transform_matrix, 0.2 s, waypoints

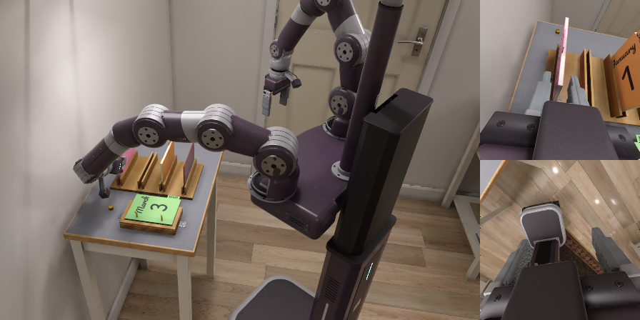R 350 -220 217, 0 0 -100, 0 -100 0, 94. L 609 289 115, 46 -73 -50, -85 -53 0, 28. Base. Camera -404 932 1018, 49 -63 -61, -76 -65 5
right matrix: 1.000 0.001 -0.001 0.350 0.001 -1.000 0.000 -0.220 -0.001 0.000 -1.000 0.217; gripper: 0.094
left matrix: 0.264 -0.847 0.461 0.609 -0.424 -0.531 -0.734 0.289 0.866 -0.001 -0.499 0.115; gripper: 0.028
base: 0.000 0.000 0.000

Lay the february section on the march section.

right matrix: 1.000 0.001 -0.001 0.350 0.001 -1.000 0.001 -0.220 -0.001 -0.001 -1.000 0.217
left matrix: 0.264 -0.847 0.462 0.609 -0.424 -0.532 -0.733 0.289 0.866 -0.003 -0.499 0.116
